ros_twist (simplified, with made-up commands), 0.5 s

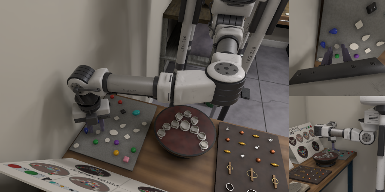R 676 -355 35, 0 0 -100, -50 86 0, 28. Camera 994 -75 590, -67 -22 -71, -32 95 1

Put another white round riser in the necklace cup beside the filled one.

twist: {linear: {x: 0.000, y: 0.000, z: -0.025}, angular: {x: 0.00, y: 0.00, z: 0.00}}
gripper: {position: 0.015}
